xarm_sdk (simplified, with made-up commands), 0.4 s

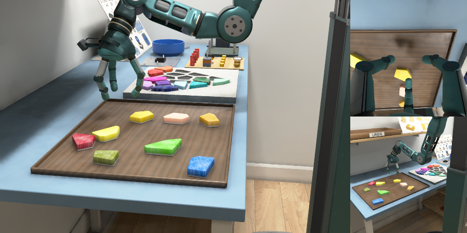R 505 54 78, 1 -4 -100, -57 -82 2, 70, tips 0 -43 153, 37 22 152, -37 21 153. Base. Camera 262 1184 395, 8 -94 -32, -100 -8 0
arm.set_servo_cartesian([504.9, 54.1, 78.1, 178.6, -1.8, -34.8])
arm.set_gripper_position(400)
arm.move_thumb(0.0, -43.3, 152.6)
arm.move_index(37.3, 21.5, 152.3)
arm.move_middle(-37.1, 21.4, 152.5)
base.move(0.0, 0.0, 0.0)

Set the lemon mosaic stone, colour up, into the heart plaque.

arm.set_servo_cartesian([500.8, 181.6, 67.0, 180.0, -0.3, -16.4])
arm.move_thumb(0.0, -43.7, 152.7)
arm.move_index(37.5, 21.6, 152.3)
arm.move_middle(-37.3, 21.5, 152.5)
